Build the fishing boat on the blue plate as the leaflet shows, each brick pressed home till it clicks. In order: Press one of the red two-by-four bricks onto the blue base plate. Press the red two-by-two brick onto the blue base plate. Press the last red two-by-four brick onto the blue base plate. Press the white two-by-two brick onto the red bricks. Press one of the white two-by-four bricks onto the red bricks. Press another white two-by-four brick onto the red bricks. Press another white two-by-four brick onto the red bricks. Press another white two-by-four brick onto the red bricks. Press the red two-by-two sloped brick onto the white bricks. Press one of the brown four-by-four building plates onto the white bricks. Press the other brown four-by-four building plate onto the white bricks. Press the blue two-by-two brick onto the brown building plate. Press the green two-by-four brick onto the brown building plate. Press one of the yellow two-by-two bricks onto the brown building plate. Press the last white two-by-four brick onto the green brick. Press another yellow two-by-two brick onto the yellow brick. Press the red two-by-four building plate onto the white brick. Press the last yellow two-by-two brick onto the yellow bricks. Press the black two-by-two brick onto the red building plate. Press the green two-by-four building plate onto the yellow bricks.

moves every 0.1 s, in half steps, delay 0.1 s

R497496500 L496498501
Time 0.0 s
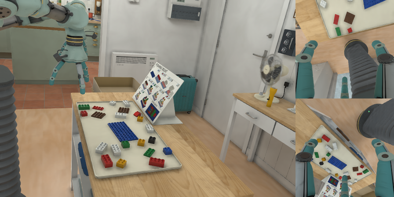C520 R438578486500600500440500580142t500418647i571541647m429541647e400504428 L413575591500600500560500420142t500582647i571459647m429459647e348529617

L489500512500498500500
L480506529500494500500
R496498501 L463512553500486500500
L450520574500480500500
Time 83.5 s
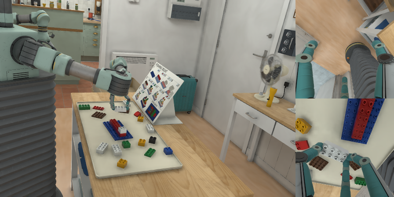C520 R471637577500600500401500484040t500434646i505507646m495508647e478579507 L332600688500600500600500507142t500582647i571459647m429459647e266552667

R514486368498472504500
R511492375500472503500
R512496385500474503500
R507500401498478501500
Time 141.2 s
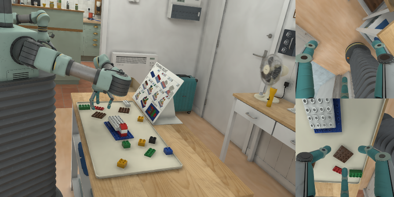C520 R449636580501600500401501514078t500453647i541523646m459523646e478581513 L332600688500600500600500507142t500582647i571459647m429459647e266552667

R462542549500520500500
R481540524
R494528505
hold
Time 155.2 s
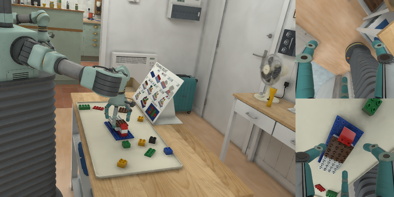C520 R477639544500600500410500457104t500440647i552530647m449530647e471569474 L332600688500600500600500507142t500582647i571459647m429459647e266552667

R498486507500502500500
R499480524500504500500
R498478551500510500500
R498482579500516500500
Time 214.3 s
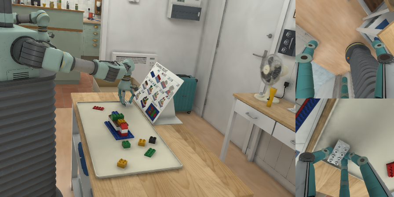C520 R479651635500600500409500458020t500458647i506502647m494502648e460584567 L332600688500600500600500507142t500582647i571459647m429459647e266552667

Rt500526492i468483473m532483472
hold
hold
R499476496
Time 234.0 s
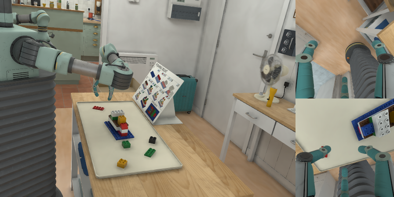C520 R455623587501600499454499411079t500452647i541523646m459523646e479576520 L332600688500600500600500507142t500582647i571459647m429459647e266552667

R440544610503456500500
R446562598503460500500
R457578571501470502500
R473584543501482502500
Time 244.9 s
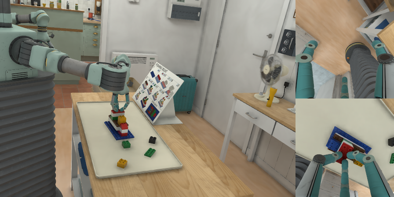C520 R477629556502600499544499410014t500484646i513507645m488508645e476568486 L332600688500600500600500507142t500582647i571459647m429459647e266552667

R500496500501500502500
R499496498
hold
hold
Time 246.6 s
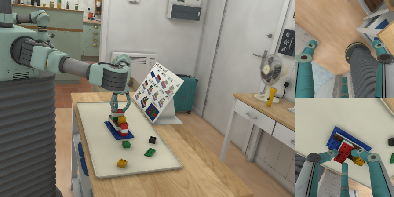C520 R477628556501600499544499410040t500472647i524514647m476514647e476568486 L332600688500600500600500507142t500582647i571459647m429459647e266552667

R499496498
R499494498
R499490498
R497490500
R499482493500502500500
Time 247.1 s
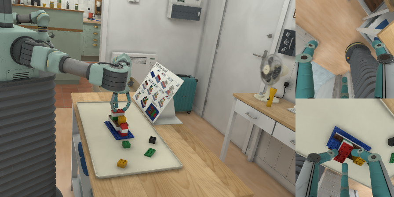C520 R477628556501600499544499410040t500472647i524514647m476514647e476568486 L332600688500600500600500507142t500582647i571459647m429459647e266552667

R500472484500504500500
R504466461500510500500
R508468434500518500500
R513476405500526500500
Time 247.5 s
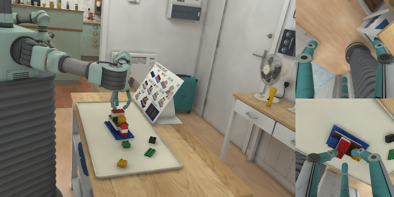C520 R478623553501600499541499409040t500472647i524514647m476514647e475566484 L332600688500600500600500507142t500582647i571459647m429459647e266552667

R516484384500532500500
R517492372500534500500
R519496368500534500500
R519498368500534500500
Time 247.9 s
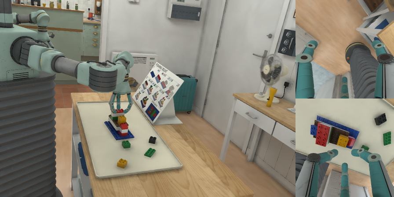C520 R481621534501600499525499403040t500472647i524514647m476514647e468563468 L332600688500600500600500507142t500582647i571459647m429459647e266552667

R520500370500534500500
R519504368500536500500
R519506368500536500500
R519510368500536500500e425484430
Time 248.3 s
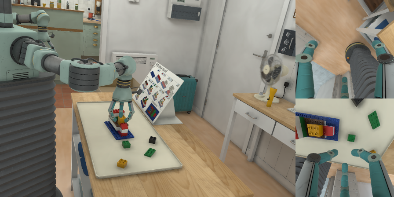C520 R484622513500600500505500400040t500472647i524514647m476514647e455558451 L332600688500600500600500507142t500582647i571459647m429459647e266552667

R519512371500534500500
R517518372500534500500
R517526372500534500500
R517538378500534500500
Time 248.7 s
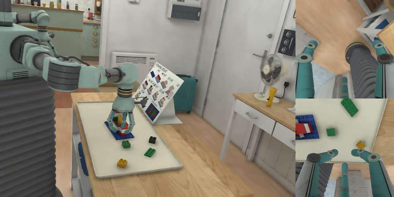C520 R487625488500600500482500402040t500472647i524514647m476514647e439555438 L332600688500600500600500507142t500582647i571459647m429459647e266551667

R517554385500532500500
R512568407500524500500
R508578437500516500500e493522495
R504574463e503528500
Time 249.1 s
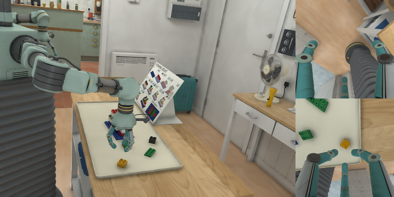C520 R490634473499600500468500405040t500472647i524514647m476514647e434555435 L332600688500600500600500507142t500582647i571459647m429459647e266551667

R501562486499504498500e508526504
R499540496e509516505
Re505502503
hold
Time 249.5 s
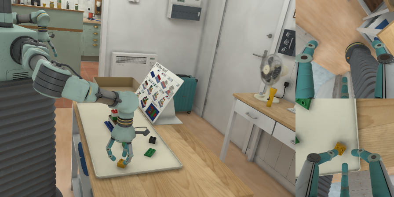C520 R490645470500600500465500406040t500472647i524514647m476514647e435559435 L333600688500600500600500507142t500582647i571459647m429459647e266552667

R497498500
hold
hold
Rt500484500i494496501m506496501
Rt500483500
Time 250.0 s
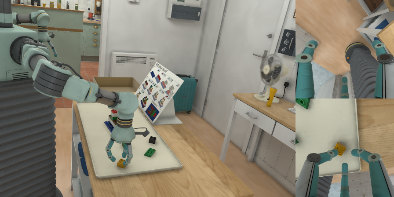C520 R490645470500600500465500406040t500471647i524514647m476514647e435559436 L332600688500600500600500507142t500582647i571459647m429459647e266552667

Rt500483500i493496501m507496501
Rt500488499i491495499m509495499
hold
hold
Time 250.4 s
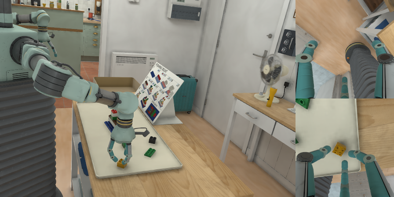C520 R490645470500600500465500406039t500449647i514508647m486508647e435559436 L332600688500600500600500507142t500582647i571459647m429459647e266552667

hold
hold
hold
R497516497
R496532495
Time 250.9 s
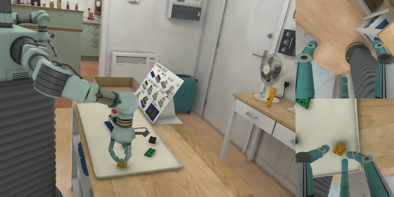C520 R490645470500600500465500406037t500448646i512507647m488507647e435559436 L332600688500600500600500507142t500582647i571459647m429459647e266552667

R496540495
R497532497
R497518497
hold
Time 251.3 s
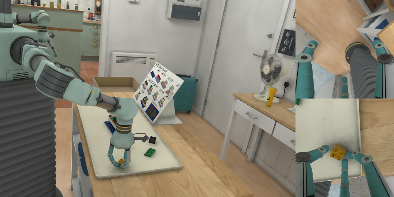C520 R490651469500600500465500406037t500448646i512507647m488507647e437560436 L333600688500600500600500507142t500582647i571459647m429459647e266552667

hold
R497498500502500499500
hold
hold
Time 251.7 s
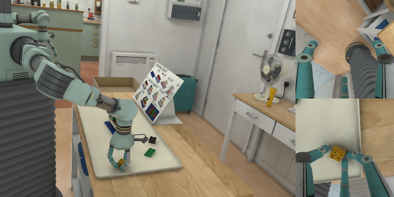C520 R490652469500600500465500406037t500448646i512507647m488507647e437560436 L332600688500600500600500507142t500582647i571459647m429459647e266552667

hold
Rt500505500i495498500m504497500
hold
Rt500505500i495497500m505497500
Rt500505501i495497500m505497500
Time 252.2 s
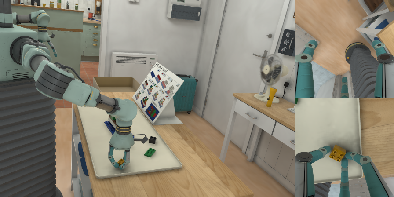C520 R490652469500600500465500406029t500452646i508505647m491505647e436560436 L332600688500600500600500507142t500582647i571459647m429459647e266552667

Rt500505500i496497500m505498500
Rt500505500
Rt500505500
Rt500504500i492496496m507496496
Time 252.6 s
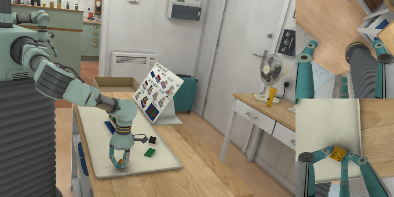C520 R490652469500600500465500406022t500457647i507503648m493503648e436560436 L332600688500600500600500507142t500582647i571459647m429459647e266552667

Rt500514497i481490487m519490487
Rt500523493i471484476m528484476
Rt500526491i469483472m531483472
Rt500526491i469483473m531483473
hold
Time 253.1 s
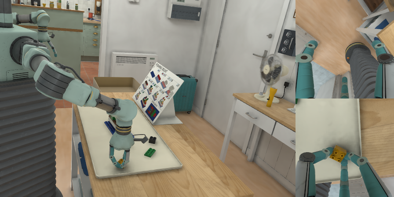C520 R490652469500600500465500406018t500460646i505502647m495501647e436560436 L332600688500600500600500507142t500582647i571459647m429459647e266552667

hold
R497478500
R498454501
R498426507500498500500e485488491
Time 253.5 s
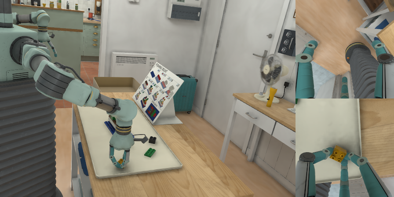C520 R490650469500600500465500406018t500460646i505502647m495502647e436559436 L333600688500600500600500507142t500582647i571459647m429459647e266552667

R497408518500494500500
R495402545500484500500
R494404572500476500500
R493422599500466500500
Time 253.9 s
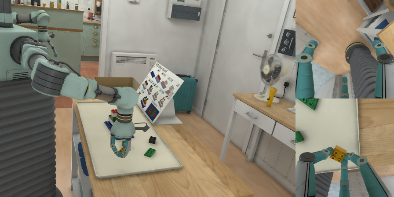C520 R490636473500600500470501405017t500460646i505502647m495502647e435556435 L332600688500600500600500507142t500582647i571459647m429459647e266552667

R492438617500460500500
R491456628500456500500
R491468631500454500500e574518553
R489476633501454502500
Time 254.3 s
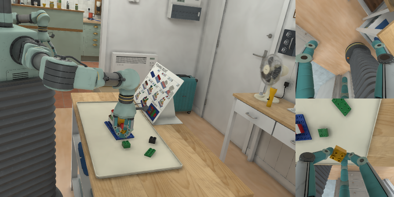C520 R489627490500600500489500401017t500460646i505502647m495502647e441555440 L332600688500600500600500507142t500582647i571459647m429459647e266552667

R491482634503454500500
R491486634503454500500
R491490631502454499500
R489494623500458500500
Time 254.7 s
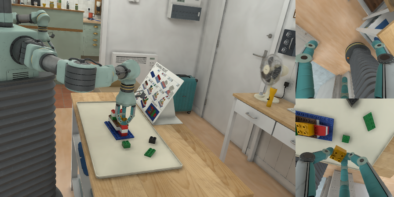C520 R488623513500600501516501401017t500460646i505502647m495502647e454558450 L332600688500600500600500507142t500582647i571459647m429459647e266552667

R490498611502462499500
R492502592502470499500
R494504572502476499500
R495508545500484500500
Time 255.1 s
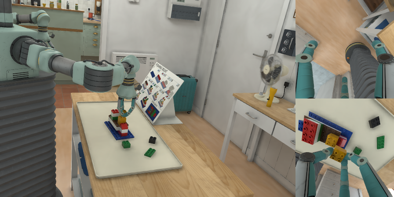C520 R487623534500600501540501408017t500460646i505502647m495502647e467562467 L332600688500600500600500507142t500582647i571459647m429459647e266552667

R496512527500490500500
R499514511
R498512504
hold
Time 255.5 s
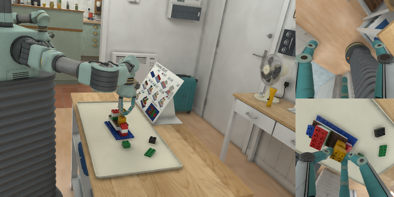C520 R486625539500600501545501411017t500460646i505502647m495502647e469563470 L332600688500600500600500507142t500582647i571459647m429459647e266552667

R499502498
hold
hold
hold
R497502500
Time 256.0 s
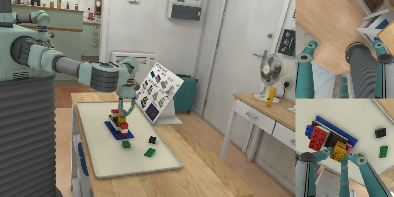C520 R487627539500600501545501411017t500460646i505502647m495502647e469564470 L332600688500600500600500507142t500582647i571459647m429459647e266552667

R497508500499500498500
R497510500
R497510500
hold
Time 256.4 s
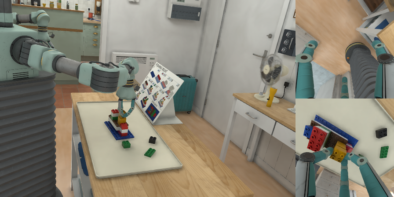C520 R486628539501600501545500411017t500460646i505502647m495502647e469564470 L332600688500600500600500507142t500582647i571459647m429459647e266552667

hold
R499500498
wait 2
R496500498
R495500497
hold
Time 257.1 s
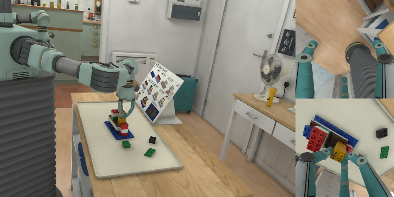C520 R486629539501600501545500411017t500460646i505502647m495502647e469564470 L332600688500600500600500507142t500582647i571459647m429459647e266552667

hold
R499506498
R500514497499500498500
R502520496497500497500
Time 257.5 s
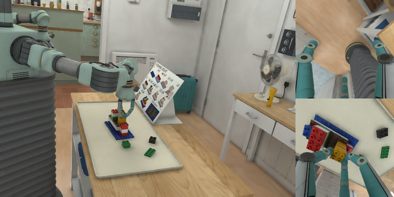C520 R486629539501600501545500411017t500460646i505502647m495502647e469564470 L332600688500600500600500507142t500582647i571459647m429459647e266552667

R501524494496500498500
R501520494496500498500
hold
hold
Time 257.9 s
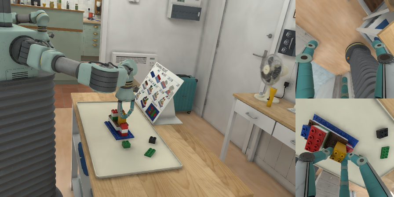C520 R486630539502600500545499411017t500460646i505501647m495501647e469565470 L332600688500600500600500507142t500582647i571459647m429459647e266552667

hold
R500508497498500501500t500513497i483491488m517491488
R500498500500500503500t500500501i499500500m501500500
R500496500t500499500i501501500m499501500
R500496500501500502500t500498500i502501500m498501500
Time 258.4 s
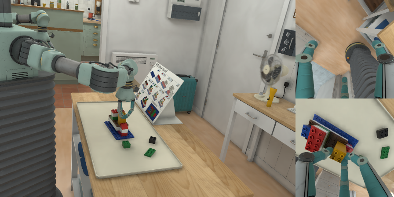C520 R486630539501600500545500411021t500458646i506503648m493503648e469565470 L332600688500600500600500507142t500582647i571459647m429459647e266552667

Rt500497499i503501499m497501499
R499490498t500492500i509505499m491505499
R500474497500502500500t500484501i526515499m474515499
R508456494500506500500t500481501i530518500m470518500
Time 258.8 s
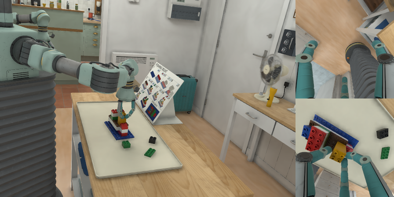C520 R486629539501600501545500411033t500452646i511506647m488506646e469564470 L332600688500600500600500507142t500582647i571459647m429459647e266552667

R530450486500516500500t500488500i526515500m475516500
R551454477500528500500t500497500i514509500m486509500
R570468469500538500500t500503500
R582480464500544500500t500506500
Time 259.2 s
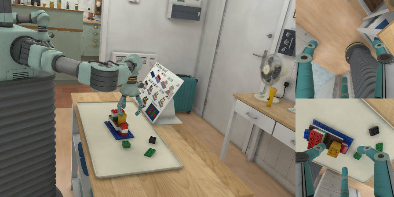C520 R492622537501600501536501407086t500438647i539523647m461523647e468563469 L332600688500600500600500507142t500582647i571459647m429459647e266552667

R589494461498548501500t500507500
R591504460500548500500t500507500
R589514461500548500500t500506500
R588528462500548500500t500506500
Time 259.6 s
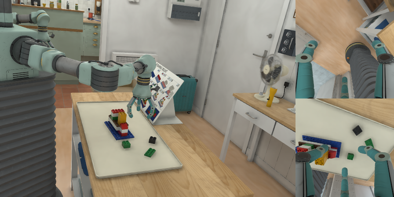C520 R506621530500600501509501400082t500446647i540523647m459523647e469563470 L332600688500600500600500507142t500582647i571459647m429459647e266552667

R585550465500546500500t500506500
R576574467500540500500t500504500
R554592474499528498500
R531594485499518498500
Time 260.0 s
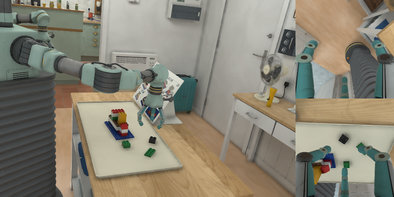C520 R520630525499600501484501401078t500453647i540523647m459523647e471565474 L332600688500600500600500507142t500582647i571459647m429459647e266552667

R511578494
R503556497
R499530498
hold
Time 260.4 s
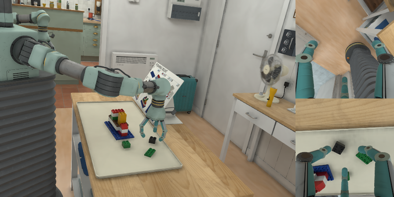C520 R523644523500600500478500402078t500453647i540523647m459523647e472570477 L332600688500600500600500507142t500582647i571459647m429459647e266552667

hold
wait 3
Rt500495500i490494501m510494501
Ri494496503m506497503
R497498500i494496503m506497503
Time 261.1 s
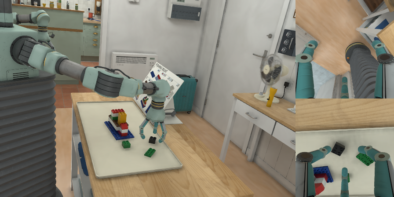C520 R523644523500600500478500402073t500450647i536521648m463521647e472570477 L332600688500600500600500507142t500582647i571459647m429459647e266552667

Ri492495501m508496501
Ri490494500m510494500
Ri489494499m511494499
Ri489494499m510494499
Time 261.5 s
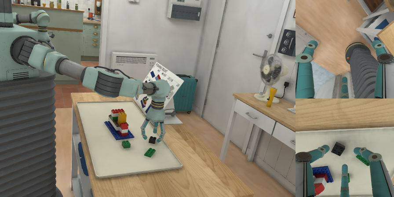C520 R523645523500600500478500402061t500448647i527516650m472516649e472570477 L332600688500600500600500507142t500582647i571459647m429459647e266552667

Ri489494498m510494498
Ri489494498m510494498
Rm509495498
hold
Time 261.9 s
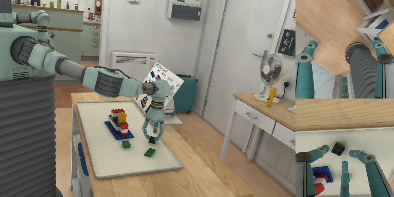C520 R523645523500600500479500402045t500448647i516509648m482510648e472571477 L332600688500600500600500507142t500582647i571459647m429459647e266552667

Ri498499499
Rm501499500
hold
R497506500
R496524501
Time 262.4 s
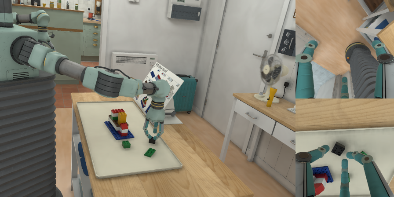C520 R523645523500600500479500402037t500448647i512507646m488507647e472571477 L332600688500600500600500507142t500582647i571459647m429459647e266552667

R496536501
R496536501
R497524500
hold
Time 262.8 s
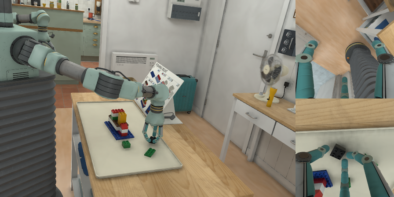C520 R523650524500600500479500402037t500448647i512507646m488507647e472572478 L332600688500600500600500507142t500582647i571459647m429459647e266552667

R499502498
R499498498
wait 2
Rt500505500i496498500m505497500
hold
